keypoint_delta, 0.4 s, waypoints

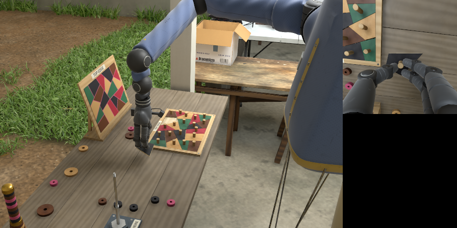R -113 885 1380, 0 100 1, -23 1 -97, 8, tips 0 -15 177, 15 16 178, -15 15 178. Base. Camera 966, 0 48 88, 100 0 0

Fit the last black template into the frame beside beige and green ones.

R546501644511499490494499509t500502499i500498499m500500500 B500500500
